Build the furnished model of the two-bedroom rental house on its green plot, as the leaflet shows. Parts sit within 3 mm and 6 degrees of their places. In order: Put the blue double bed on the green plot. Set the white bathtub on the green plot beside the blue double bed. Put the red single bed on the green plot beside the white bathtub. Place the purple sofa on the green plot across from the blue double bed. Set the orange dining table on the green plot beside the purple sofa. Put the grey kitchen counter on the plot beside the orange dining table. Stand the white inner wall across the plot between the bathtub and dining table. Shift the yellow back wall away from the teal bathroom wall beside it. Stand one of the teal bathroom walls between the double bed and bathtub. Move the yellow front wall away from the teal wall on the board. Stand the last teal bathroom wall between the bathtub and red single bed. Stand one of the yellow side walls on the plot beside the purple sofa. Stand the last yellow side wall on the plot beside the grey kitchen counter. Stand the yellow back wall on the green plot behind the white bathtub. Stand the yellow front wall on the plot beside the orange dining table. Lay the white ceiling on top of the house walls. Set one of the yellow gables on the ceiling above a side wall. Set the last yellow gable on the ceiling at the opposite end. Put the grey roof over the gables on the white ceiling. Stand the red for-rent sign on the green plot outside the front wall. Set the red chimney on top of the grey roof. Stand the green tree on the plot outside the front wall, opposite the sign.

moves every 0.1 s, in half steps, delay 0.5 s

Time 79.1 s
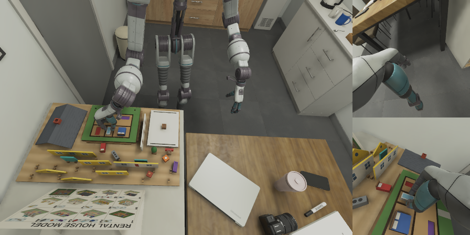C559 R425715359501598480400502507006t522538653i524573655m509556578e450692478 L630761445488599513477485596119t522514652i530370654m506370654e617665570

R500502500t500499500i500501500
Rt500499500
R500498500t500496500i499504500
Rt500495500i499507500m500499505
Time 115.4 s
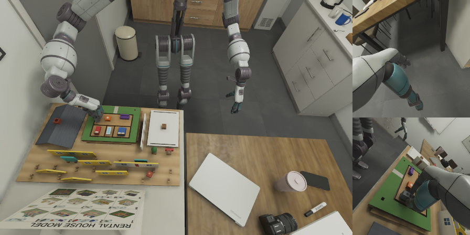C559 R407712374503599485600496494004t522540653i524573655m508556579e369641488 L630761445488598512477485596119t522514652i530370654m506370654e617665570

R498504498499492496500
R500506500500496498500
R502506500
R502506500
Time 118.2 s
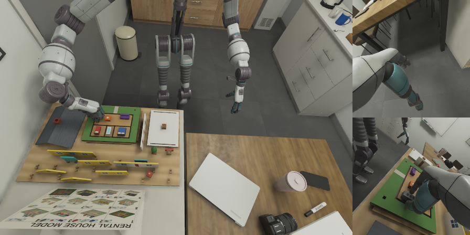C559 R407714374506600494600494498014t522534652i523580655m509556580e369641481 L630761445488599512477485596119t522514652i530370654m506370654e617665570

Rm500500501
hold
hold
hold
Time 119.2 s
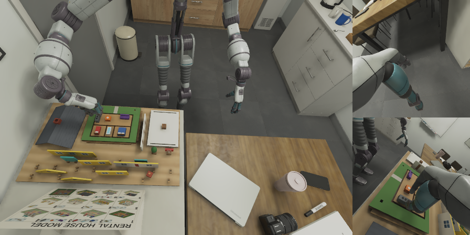C559 R407706374506600494600494498013t521534653i523582655m509554592e367638482 L630761445488599512477485596119t522514652i530370654m506370654e617665570

Rt500473502i503529502m498512538
Rt500462500i507537500m498547555
Rt500465497i509531497m501570543
Rt500478496i507518496m503559519
Ri504507498
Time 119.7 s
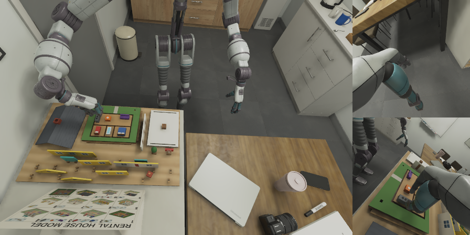C559 R407706374506600494600494498018t521531654i523587656m508554597e367638482 L630761445488599512477485596119t522514652i530370654m506370654e617665570

Rm501510500
Rm500504500
hold
hold
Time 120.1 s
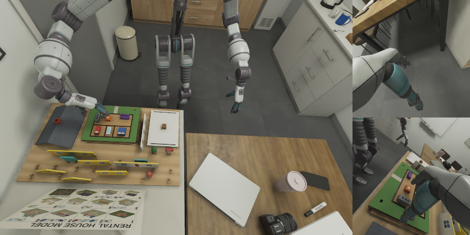C559 R407706374506600494600494498112t521490653i532626655m508620655e367638482 L630761445488599512477485596119t522514652i530370654m506370654e617665570

R504492499t500508502i500496501m500497500
R513484499t500512502i500493501m500493500
R525482499t500514501i500491500m500490500
R537486500500500498500t500511500i500491500m500489500
R544492497t500509500i500491500m500490500
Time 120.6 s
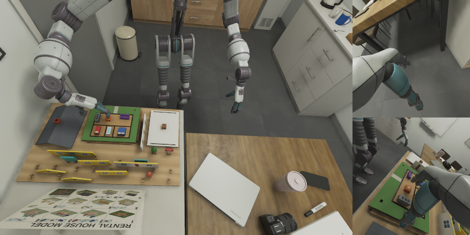C559 R407706374506600494600494498119t521486652i534630654m509630655e367638482 L630761445488599512477485596119t522514652i530370654m506370654e617665570

R546496496502500498500t500509500i500490500m500490500
R548496496t500510500i500489500m500490500
R548494496t500510500i500489500m500489500
R548496498t500509500i500490500m500489500
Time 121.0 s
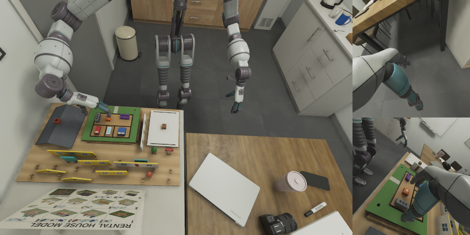C559 R411703374506600494600494498100t521500654i534620655m509621655e367637481 L630761445488599512477485596119t522514652i530370654m506370654e617665570

R548496498500500498500t500508500i500490500m500489500
R546496498t500508500i500490500m500489500
R546496496t500508500i500489500m500489500
R548496496t500509500i500489500m500489500
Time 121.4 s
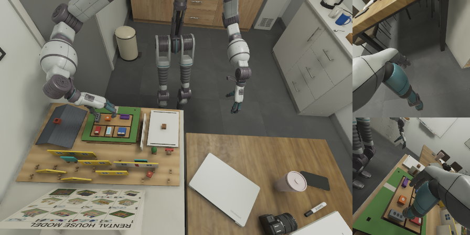C559 R422702373507600495600493498071t521514654i534605655m509606655e368639479 L630761445488599512477485596119t522514652i530370654m506370654e617665570

R548496498502500498500t500510500i500489500m500490500
R548496498t500510500i500489500m500490500
R546496496t500510500i500494500m500494500
R548496496t500505500i500496500m500495500
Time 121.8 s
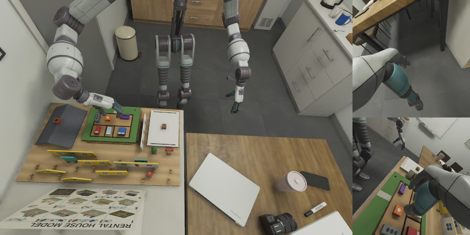C559 R431701372507600495600493498050t521522654i534593655m509594655e369641477 L630761445488599512477485596119t522514652i530370654m506370654e617665570

R548496498500498498500t500501499m500498499
R548496498t500504498i500497499m500496499
R546496498t500501500i500499500m500499500
R546496496502500500500
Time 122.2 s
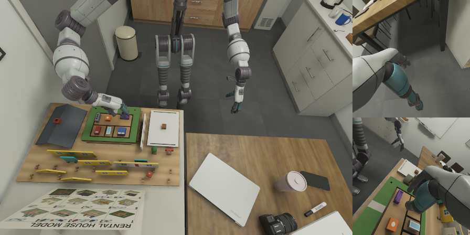C559 R441700372507600497600493498025t521534654i534579655m509580655e371643474 L630761445488599512477485596119t522514652i530370654m506370654e617665570

R548496496i500501500
R548496496500500498500
R548496498500500498500
R546494498
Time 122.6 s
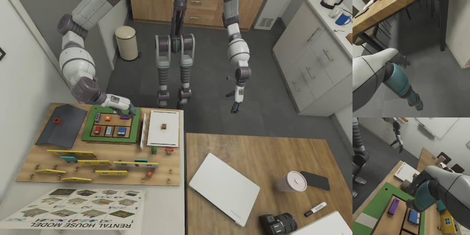C559 R453699371508600497600492499015t522540653i534576654m509576654e375647469 L630761445488599513477485596119t522514652i530370654m506370654e617665570

R548498498
R544506497500500498500
R537514498
R525522497
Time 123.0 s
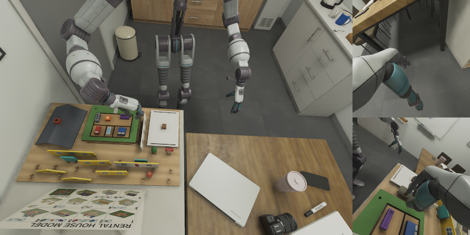C559 R462698371508600498600492499017t521539653i534577654m509576654e377650465 L630761445488598513477485596119t522514652i530370654m506370654e617665570

R515526499
R506518499
hold
R500500500500500500500
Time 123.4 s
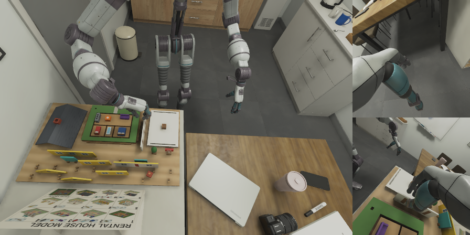C559 R471699370509600499600491499017t521539653i534577654m509576654e382653462 L630761445488598513477485596119t522514652i530370654m506370654e617665570

hold
hold
R500508500
R500518500
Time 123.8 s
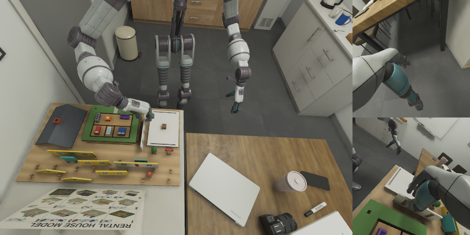C559 R474703370509600499600491499017t521539653i534577654m509576654e385656461 L630761445488598512477485596119t522514652i530370654m506370654e617665570

R500522500
R500520500t500503500i500499500m500498500
R500516500t500506500i500495500m500495500
R500512500t500506500m500495500
R500506500t500506500i500495500m500495500
Rt500505500i500495500m500495500
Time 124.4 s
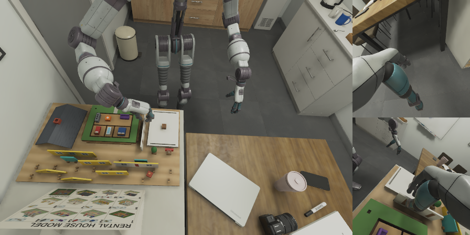C559 R474705370509600499600491499017t521539653i534577654m509576654e385657461 L630761445488598512477485596119t522514652i530370654m506370654e617665570

Rt500505500i500495500m500495500
Rt500500499m500500499
Rt501512496i499496498m499495497
Rt502522491i498492496m499491495
